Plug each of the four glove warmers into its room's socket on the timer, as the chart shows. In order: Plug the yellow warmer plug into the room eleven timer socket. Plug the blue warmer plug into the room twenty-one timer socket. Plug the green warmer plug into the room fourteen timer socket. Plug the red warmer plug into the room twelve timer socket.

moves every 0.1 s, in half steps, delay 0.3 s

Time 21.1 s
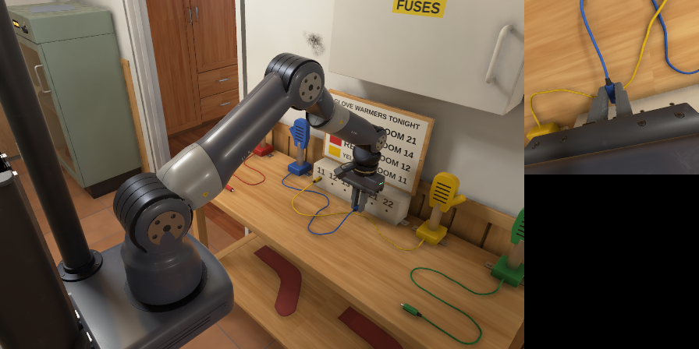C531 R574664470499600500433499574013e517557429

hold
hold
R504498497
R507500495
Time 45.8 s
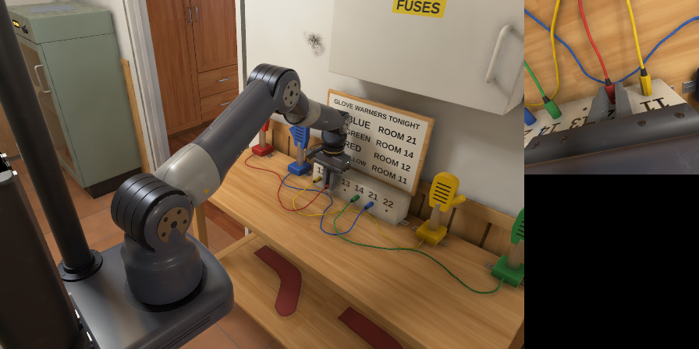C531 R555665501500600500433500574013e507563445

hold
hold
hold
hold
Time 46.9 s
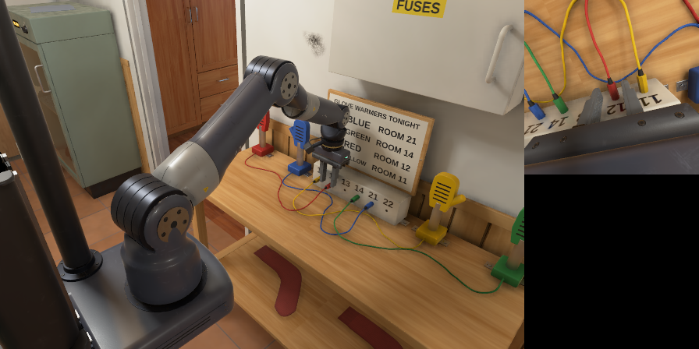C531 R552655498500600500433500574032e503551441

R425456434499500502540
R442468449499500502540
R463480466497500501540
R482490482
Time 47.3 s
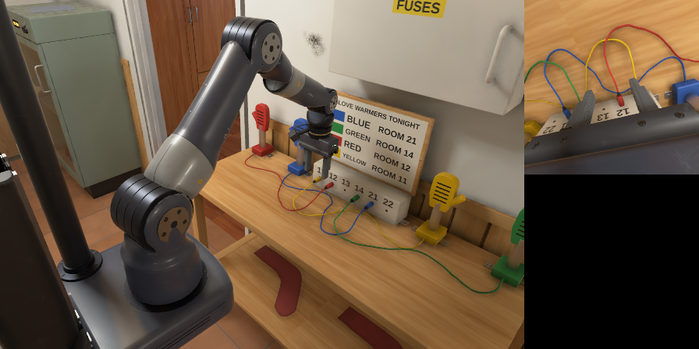C531 R537642484501600501433500575065e491531430

R495496493500500500500
hold
hold
hold
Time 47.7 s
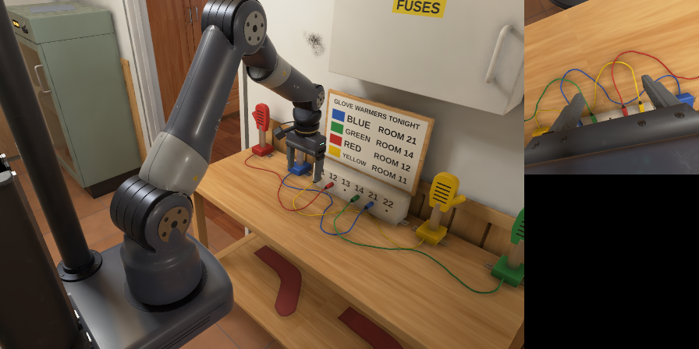C531 R531638479500600500433500575101e488527427

hold
hold
hold
hold
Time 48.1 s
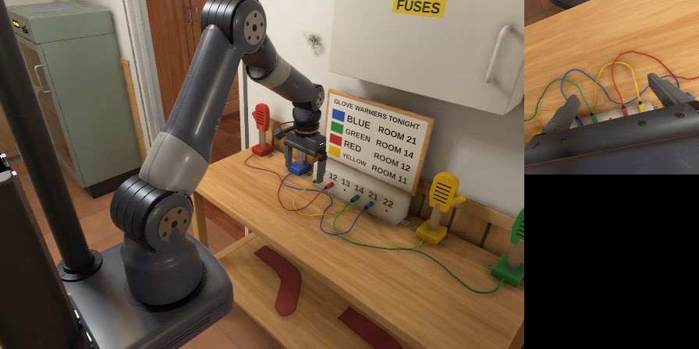C531 R531638479500600500433500574110e488527427

hold
hold
hold
hold
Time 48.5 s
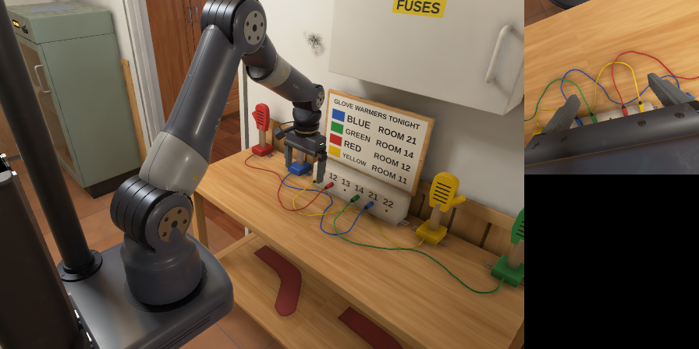C531 R531638479500600500433500575110e488527427

hold
hold
hold
hold
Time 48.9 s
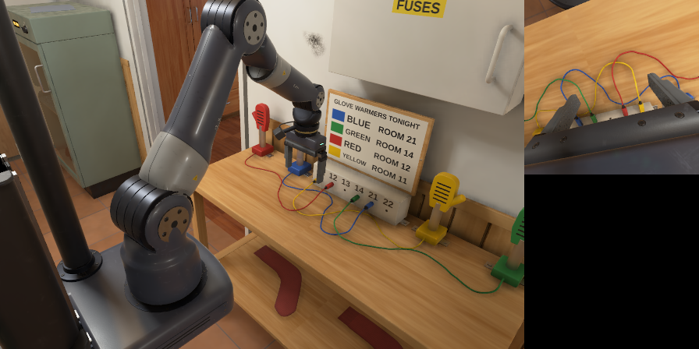C531 R531638479500600500433500575110e488527427

done
